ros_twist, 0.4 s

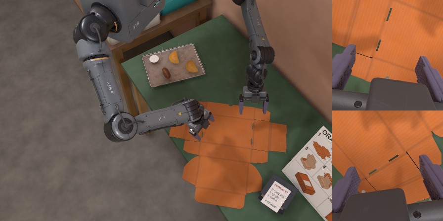R 413 -92 136, 16 24 -96, -7 -96 -26, 94. L 549 102 140, 18 -28 -94, -83 -55 0, 94. Base. Camera 823 -812 1618, -35 40 -85, 82 57 -7

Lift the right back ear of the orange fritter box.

right_twist: {linear: {x: 0.000, y: 0.000, z: 0.000}, angular: {x: 0.00, y: 0.00, z: 0.00}}
right_gripper: {position: 0.094}
left_twist: {linear: {x: -0.006, y: 0.052, z: -0.009}, angular: {x: 0.06, y: 0.08, z: 0.05}}
left_gripper: {position: 0.094}
cmd_vel: {linear: {x: 0.000, y: 0.000}, angular: {z: 0.000}}
